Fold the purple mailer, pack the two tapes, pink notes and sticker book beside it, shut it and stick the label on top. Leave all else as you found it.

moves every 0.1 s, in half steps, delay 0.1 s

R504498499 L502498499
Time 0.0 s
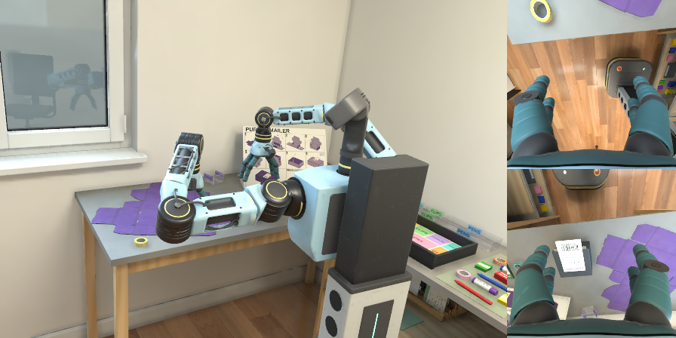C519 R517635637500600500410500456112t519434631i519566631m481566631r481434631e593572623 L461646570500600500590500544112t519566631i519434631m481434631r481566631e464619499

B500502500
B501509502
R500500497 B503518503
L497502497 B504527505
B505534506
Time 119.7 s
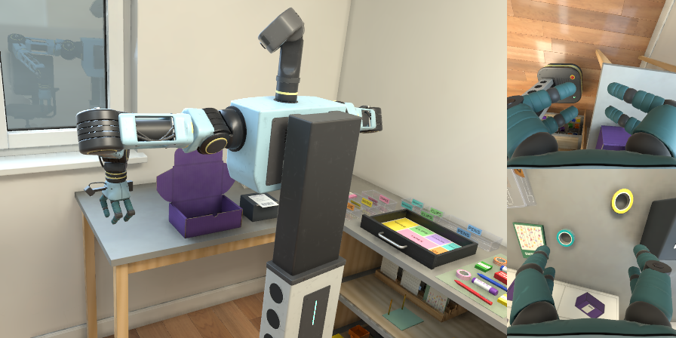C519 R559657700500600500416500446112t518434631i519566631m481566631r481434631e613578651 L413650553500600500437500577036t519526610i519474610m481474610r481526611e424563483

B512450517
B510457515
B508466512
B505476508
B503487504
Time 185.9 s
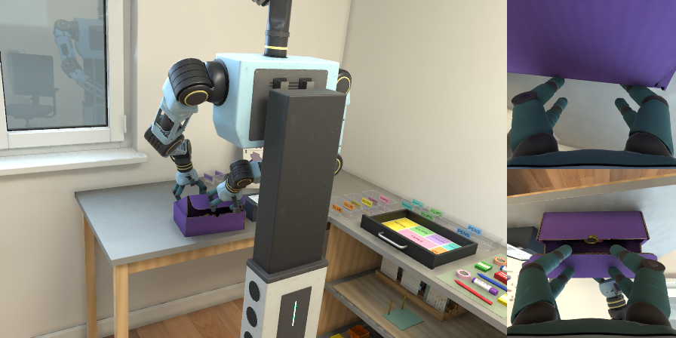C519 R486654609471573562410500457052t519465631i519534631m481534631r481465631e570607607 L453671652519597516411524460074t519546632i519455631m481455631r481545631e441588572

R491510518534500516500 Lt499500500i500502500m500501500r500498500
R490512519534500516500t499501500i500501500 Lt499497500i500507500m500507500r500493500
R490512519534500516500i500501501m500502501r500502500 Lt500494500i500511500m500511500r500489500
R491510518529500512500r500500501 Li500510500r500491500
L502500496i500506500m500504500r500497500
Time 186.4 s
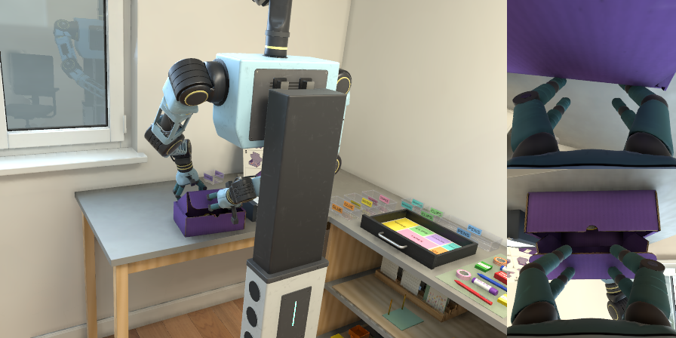C519 R484655613462551578410499456052t518465631i519534631m481534631r481466630e569607606 L454671652519597516412524460066t518542631i519460631m481463631r481537631e441588572

R496504508t500501500i500501500 Lt500499500i500501500m500498500r500502500
Li500498500m500495500r500505500
Lt500501500m500495500
Rm500503501 Lt500502500i500497500m500496500r500504500
Lm500497500r500503500
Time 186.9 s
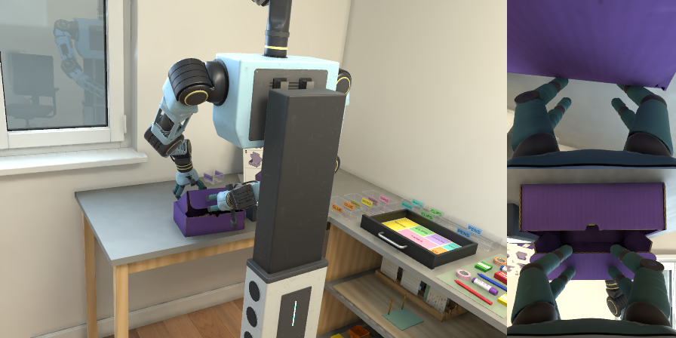C519 R483656613461547579410500456052t518466631i519534632m481534631r481466631e568607606 L454671652519597516412524460066t518542631i519460631m481460631r481540631e441588572

R497502505500502500500r500499500 Li500497500m500497500r500503500
R496506514504500502500
R494512521503500500500i500501499
R494518518489500493500 L502498496t500502500i500496500
R497520513477500488500m500503500r500498500 L502492496r500501500
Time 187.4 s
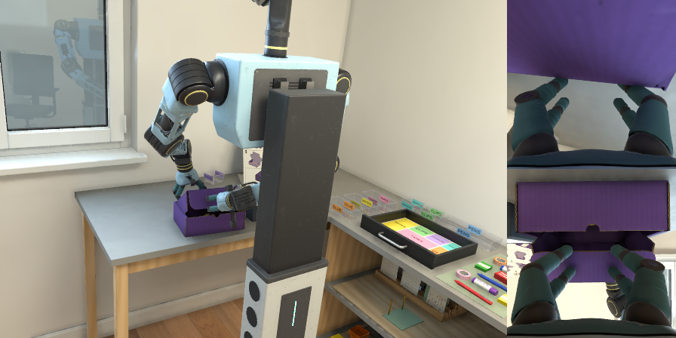C519 R483657615461546580410500456052t518466631i519535631m481534632r481466631e568607606 L454671652519597516412524460067t518543632i519460631m481457631r481543631e441588572

R498518504470500486500i500499500e503494516 L499482496500498500500m500499500
R501514502473500486500 L499478496500496500500
Rm500501500 L499482496
hold
R500500503495502497500r500501500 L500494497i500498500m500499500r500502500
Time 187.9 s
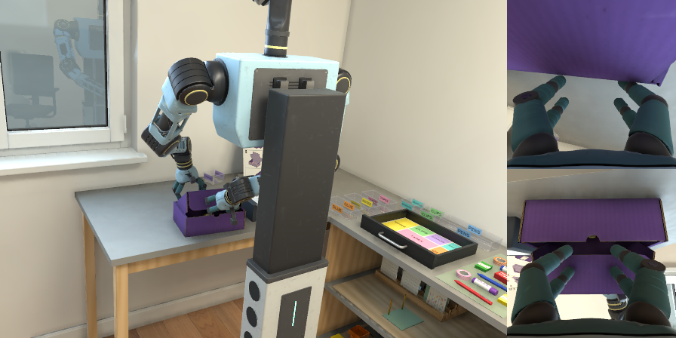C519 R483660615464561571411500455051t518466631i519534631m481536631r481465631e568606608 L453668651519597517412524459072t518544632i519456631m481456631r481543631e440588570

R500500503m500499500 Lt501501499
hold
Rm500499500 Lm500499500
Rm500499500
Rm500498500
R500502503 L503496497494498508500
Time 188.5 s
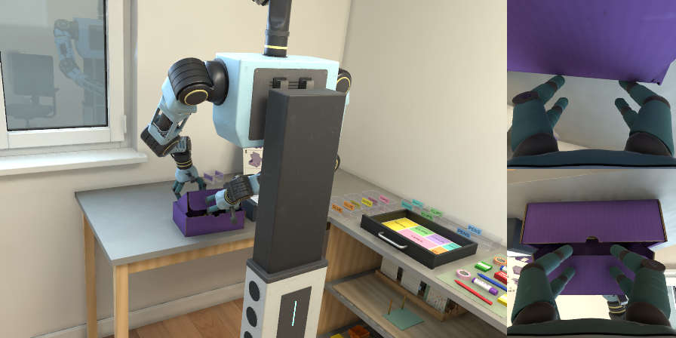C519 R483660616465562570410500455051t518466631i519534631m481536631r481466631e568606609 L453668651519597517412524459074t519545631i519455631m481455631r481545631e439588570

R500506506500500500500 L506490492481498524500
R501512507 L511480483474498532500
R502518506 L518474469479498528500
R501520502499500498500 L522472458486498517500t500499501i500501500
R502520496m500499501 L524474448
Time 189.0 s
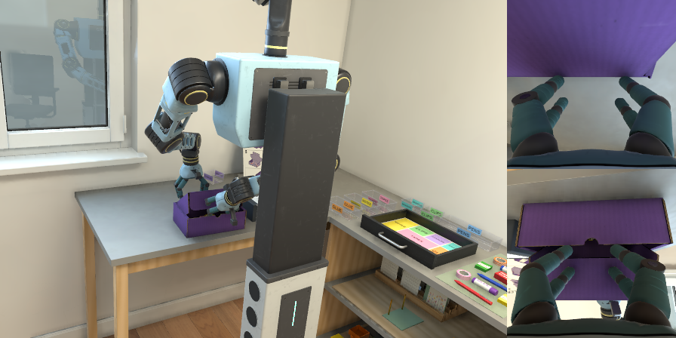C519 R483662616464562570411499455051t518466631i519534631m481534631r481466631e568606609 L455665649505600506410507456075t518546631i519454631m481455631r481545631e441586573

R504522492 L525476443
R505528491i500502501 L525484440t501499500
R506530492m500502501 L523492444i500501500
Rt501500500i500504502 L518502456
Ri500505502 Li500502500
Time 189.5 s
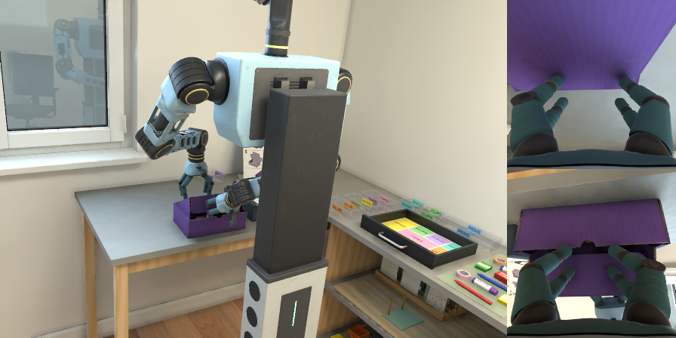C519 R483663614463561570411497455049t518465631i519531629m481532631r481466631e568606608 L459659639502600505411504455075t517546631i519454631m481455631r481545631e436589566

Ri500506503m500503500 L504512483497500500500
Ri500507503 Lt503499501
L501514492
Ri500508503m500503500 Li500502501
Ri500509504 Lt503499500
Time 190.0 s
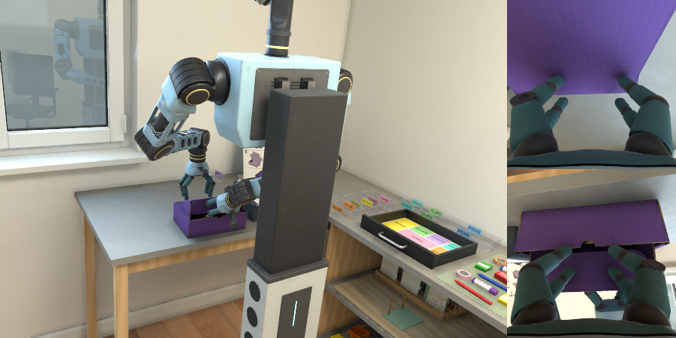C519 R483663614463562569411496455049t519465631i519531630m481533631r481466631e569606608 L460659638501600503410503456075t518545631i519454631m481455631r481545631e435590565

Rt500501501i500510504 Lt503499500i500503501
R505520503502496490500 L501512489500496497500
R511512501504492489500t500501501i500511503 L503514487500492497500
R516506497504490489500i500511502 L504518483500490497500
R517502489505490491500i500510502m500501499 L508520478500490497500
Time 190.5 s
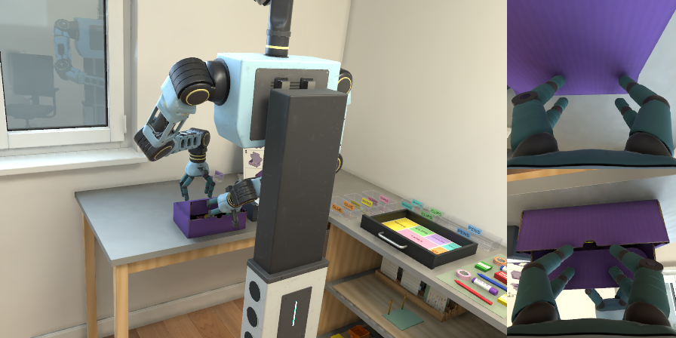C519 R485664614461563568412497452055t519467632i519538633m481536631r481466631e571606609 L460660637502600503411503454072t519545631i519456631m481455631r481545631e435591564

R514484483506494498500i500499499m500499499 L511518475502492499500i500499500
R520484471507498502500t500499499i500494498 L514522473
R517488473507500502500 L512524477
Lt500499501i500498500
Rm500500501
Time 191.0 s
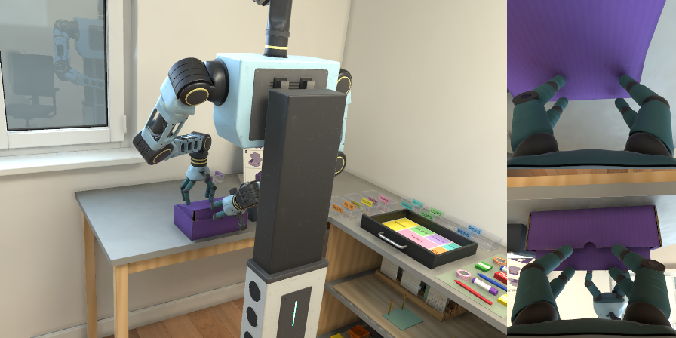C519 R488662610459560569414500449053t519466631i519535631m481535630r481466631e573606608 L462662633502600503413503451073t520545631i519456631m481455631r481545631e435592561

Ri500499500
L500504497
hold
R510502497501500502500 L500506497t499500500
R536502499504496502500 L500514497
R565504500507494505500 L503522497t499500500
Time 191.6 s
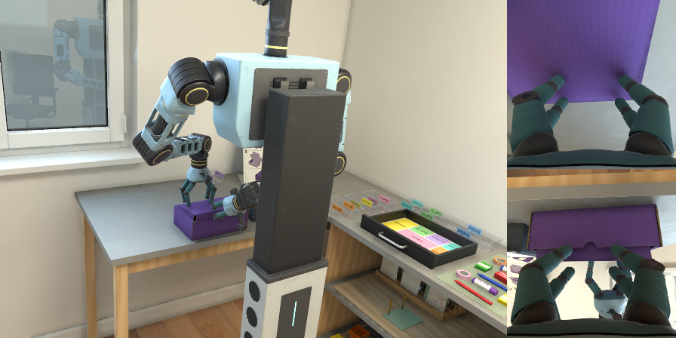C519 R489662609459559570414500450052t519466631i519534631m481535631r481466631e573606607 L462663633502600503413503451074t520545631i519455631m481455631r481545631e435592561

R583504503509490505500 L503528497t498500500
R591504502511490507500e568474529 L503528497502500499500
R592504501511490507500e564472527
R582506502511490507500
R555504501 Lr500498501
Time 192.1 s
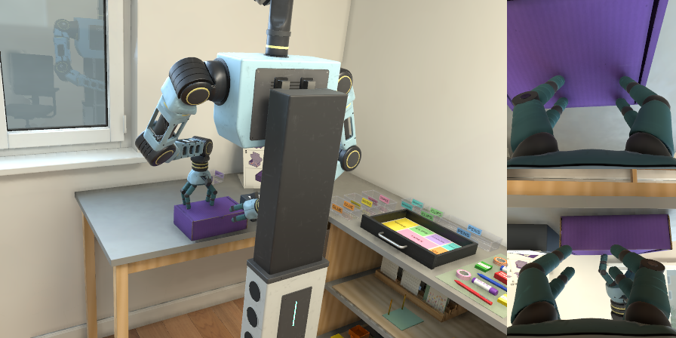C519 R506662610452553570417500444052t519466631i519534631m481535631r481466631e586602612 L463665633500600503413502451075t518546631i519455631m481455631r481547630e437593562

hold
hold
Lt500497501
Lr500497502
hold
hold
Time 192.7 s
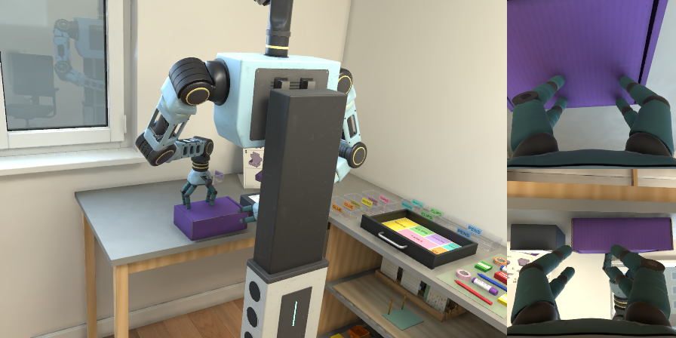C519 R511663610450550570419500442052t519466631i519534631m481535631r481466631e591599614 L463665633499600502413501451075t518546631i519455631m481455631r481546631e437593562

hold
R495502504 Lt500497500r500496501
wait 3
R497500500 Lt500497501
hold
R498500501 Lt500495501i500502500m500502500r500495501
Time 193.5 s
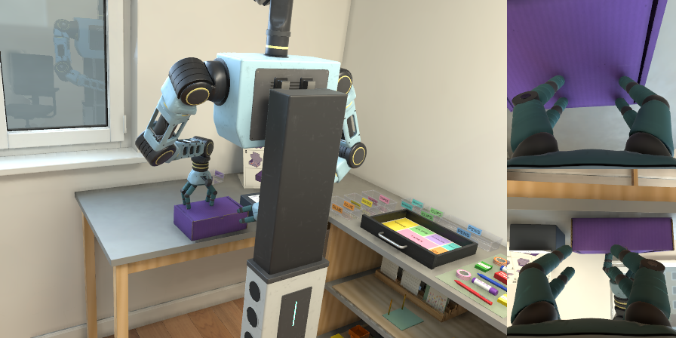C519 R511663610450550570419500442052t519466631i519534631m481535631r481466631e590599614 L462665633499600503413501451074t518545631i519455631m481455631r481546631e437593562

R514496514513490481500 L497494497502506493500t500488500i500511500m500511500r500487500
R534490531529476457500 L492460494502514493500
R553486547545464436500 L487448490503538495500t500489500i500511500m500511500e454482486
R565484553553458427500 L480456485503562497500t500488500i500512500m500512500r500488500
R568482553555456423500 L475476479503584500500t500488500i500512500m500512500r500488500
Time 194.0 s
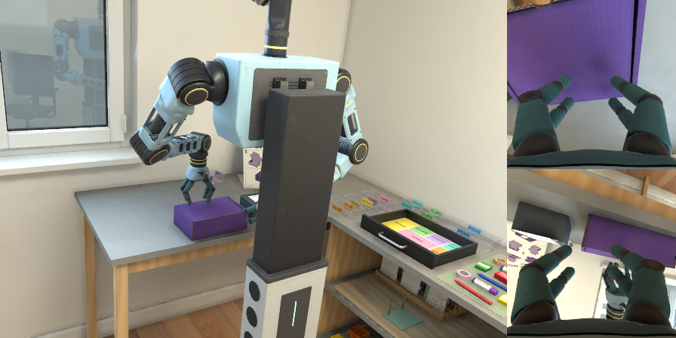C519 R516661616452550572431529434052t519466631i519534631m481535631r481466631e593597617 L461660632501600503408503462052t518534631i519465631m481466631r481534631e433592560

R568482553557456421500e529460544 L472488476501592502500t500487500i500512500m500512500r500488500
R567484556557456421500e527458542 L469492479503596503500t500487500i500513500m500513500r500488500
R567484556558456420500e528456539 L469494479503598503500t500494500i500512500m500512500r500489500
R567484556558456420500e530454535 L469496479503598503500t500494500i500506500m500506500r500495500
R567482556557456421500 L471494478503598503500i500505500m500505500r500495500
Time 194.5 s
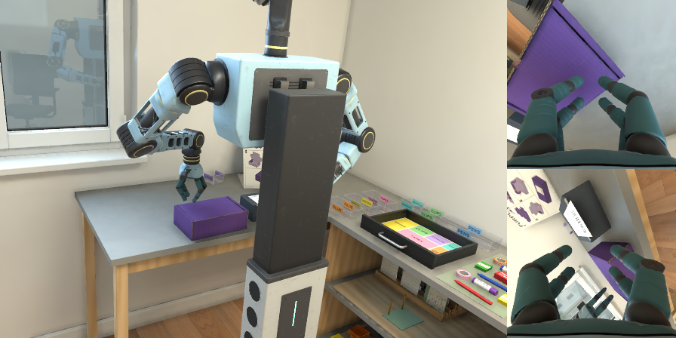C519 R530658628455545577483580443052t519466631i519534631m481535631r481466631e600588626 L455658628502600504404501526018t518517632i519483632m481483632r481518631e424587558

R552486543544466440500 L471494478501598504500t500494498i500507497m500507497r500494498
R532492526527480464500 L471494478501598504500t500499500i500502500m500502500r500497500
L476496484501576502500i500501500r500499500
L485498489500546500500m500498501
hold
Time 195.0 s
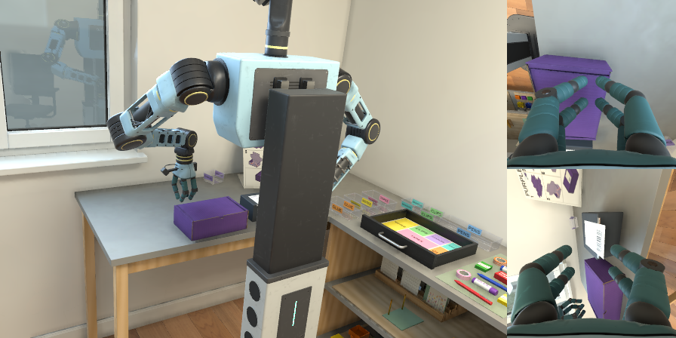C519 R538656635454541579520591464052t519466631i519534631m481535631r481466631e604582630 L450657624502600504438498579011t518513631i519487631m481487631r481513631e418581555

R500500497
hold
hold
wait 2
R500498494 L497500497
hold
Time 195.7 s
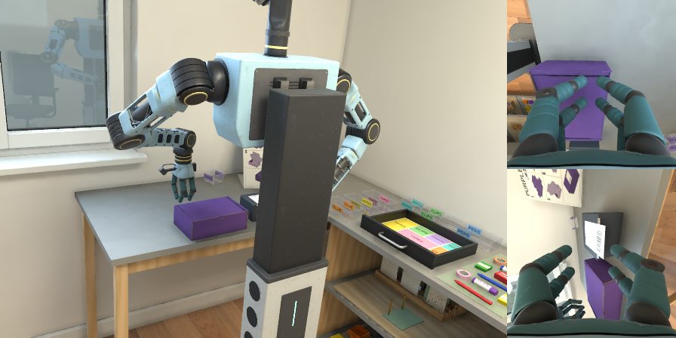C519 R538656635454541579520591464052t519466631i519534631m481535631r481466631e604582630 L449657624503600503443499582011t518514631i519486631m481486631r481514631e417581555

L499498496
R502500496
hold
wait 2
R494530515515498508500t500505500i500495500m500495500r500505500
R484558531528496515500
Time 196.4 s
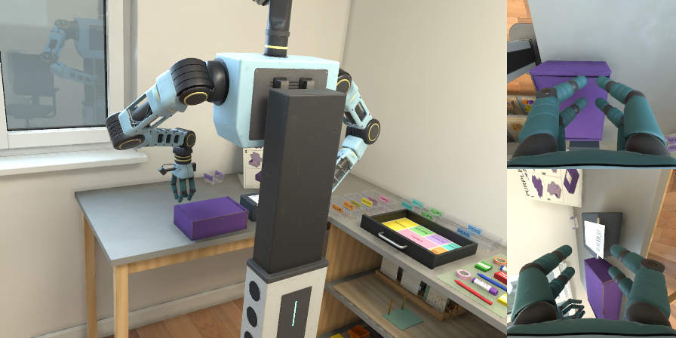C519 R538656634454541579520591464052t519466631i519534631m481535631r481466631e604582630 L449657623503600503443499582011t518514631i519486631m481486631r481514631e417581555

R478570545534496519500t500505500i500495500m500495500r500505500
R473564549533498517500t500505500i500495500m500495500r500505500
R471544550524498514500t500505500i500495500m500495500r500505500
R473528549518500509500t500505500i500495500m500495500r500505500
R481514534509500505500t500505500i500495500m500494500r500505500
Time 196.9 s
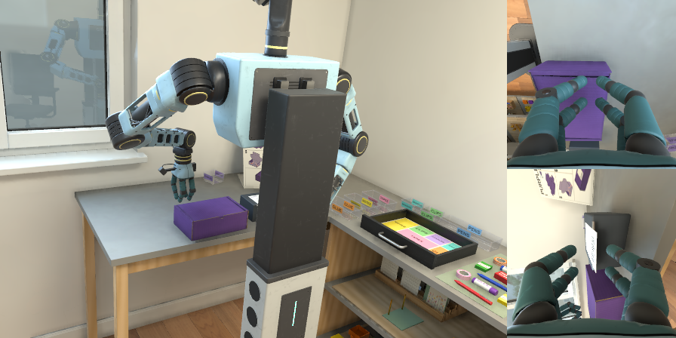C519 R534667643449519584510598484039t519473631i519528631m481528631r481472631e593593625 L449657623503600503443499582011t518514631i519486631m481486631r481514631e417581555

R490506519t500505500i500494500m500494500r500505500
Rt500505500i500495500m500494500r500505500
Rt500505500i500495500m500494500r500505500
Rt500505500i500495500m500494500r500505500
Rt500505500i500495500m500494500r500505500
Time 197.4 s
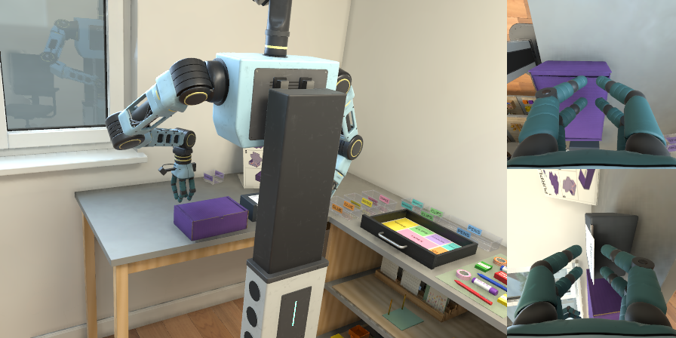C519 R531669648449514585507599488024t519480631i519521631m481520631r481479631e590595624 L449657623503600503443499582011t518514631i519486631m481486631r481514631e417581555

Rt500505500i500495500m500494500r500505500
Rt500505500i500495500m500494500r500505500
Rt500505500i500495500m500494500r500505500
Rt500505500i500495500m500494500r500505500
Rt500505500i500495500m500494500r500505500
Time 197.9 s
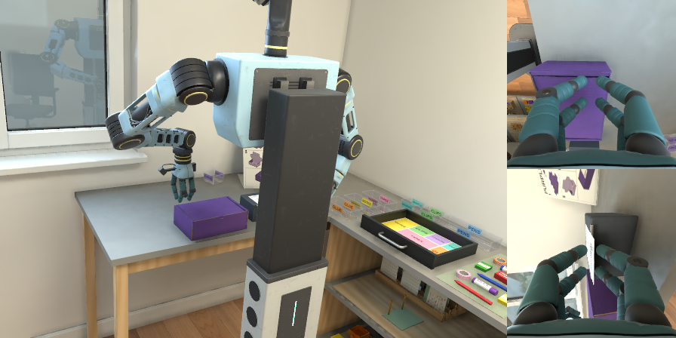C519 R531669648449514585507599488010t519488631i519514631m481512631r481486631e590595624 L449657623503600503443499582011t518514631i519486631m481486631r481514631e417581555

Rt500505500i500495500m500494500r500505500
Rt500505500i500495500r500505500
Ri500495500r500505500
Rt500502499i500496499m500495498r500503499
Rt500506496i500490494m500488493r500509495
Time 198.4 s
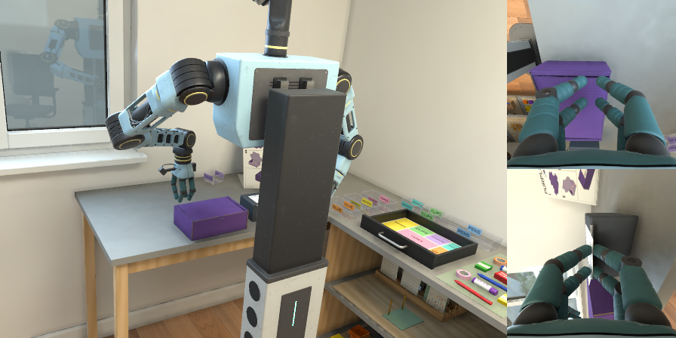C519 R531669648449514585507599488000t519494631i519508632m481507632r481492631e590595624 L449657623503600503443499582011t518514631i519486631m481486631r481514631e417581555

Rt500511494i500483490m500481489r500516491
R500498497t500512494i500482490m500480489r500518490
R503486495i500484491m500482490r500517491
R504474492
R505456491
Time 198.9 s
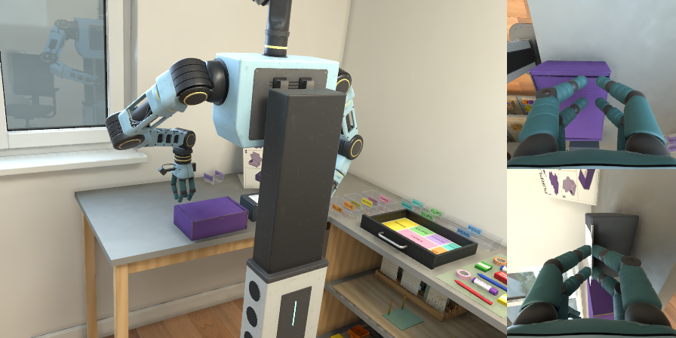C519 R531668648449514585508599488000t519494630i519506630m481504631r481493630e590595624 L449657623503600503443499582011t518514631i519486631m481486631r481514631e417581555

R507442486e528472524
R508430485
R508428485
R507446486
R504468492
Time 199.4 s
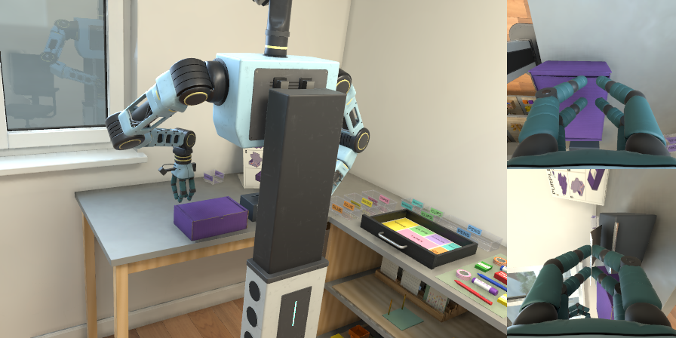C519 R532657645449515585508599487000t519495630i519506630m481504631r481493630e596589629 L449657623503600503443499582011t518514631i519486631m481486631r481514631e417581555

hold
hold
hold
hold
R455496478500498500500
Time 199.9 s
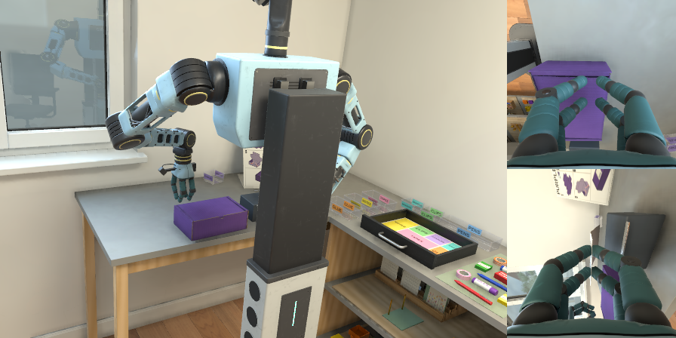C519 R533653645449514585508599488000t519495630i519506630m481504631r481493630e598587630 L449657623503600503443499582011t518514631i519486631m481486631r481514631e417581555

R412492457497496497500
R377490441495494497500
R366488437495494497500e430546485
R362490438493494495500e421546483 L498496501498500501500
R363490442493494495500 L498492504498502504500
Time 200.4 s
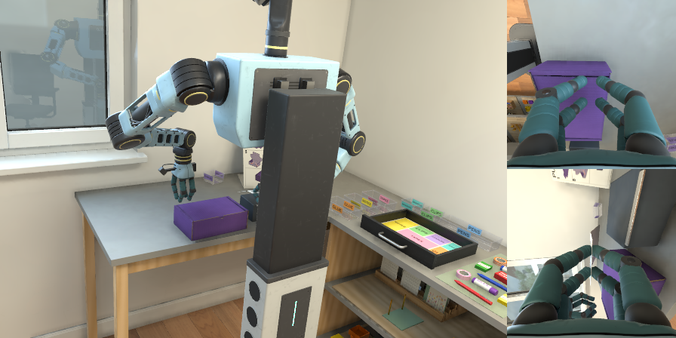C519 R516652637447517583509599486000t519495630i519506630m481504631r481493630e591593627 L449657623503600503443499582011t518514631i519486631m481486631r481514631e417581555

R373494448491496495500 L500490506497502505500
R386496452492496496500 L500490506495504504500
R405500455492498496500 L500492503
R422502456493498495500 L501496502
R437504462493498495500 L512500505
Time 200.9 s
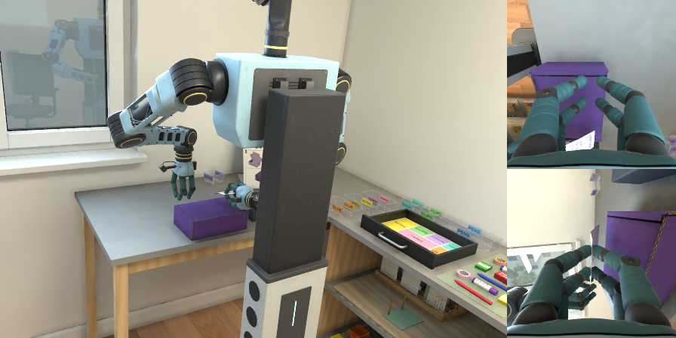C519 R491651626446523581513597481000t519495630i519506630m481504631r481493630e574601621 L449655625500600501444500583011t518514631i519486631m481486631r481514631e417580557

R452510470491498495500 L525502511
R470518483486500493500 L543508524
R485526494481500490500 L561512535
R494532502478500487500 L574516542
R498536504476500484500 L578518544
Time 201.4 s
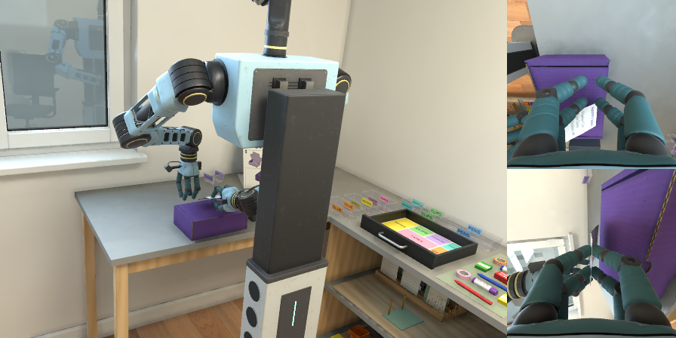C519 R481654621447531579517595474000t519495630i519506630m481504631r481493630e567604617 L454656628501600500444500583011t518514631i519486631m481486631r481514631e422581562

R500538503472500482500e499494514 L580522543501500502500
R501536502472500482500 L575524539
R500524500478498487500 L553526526
L529530512
L510534502
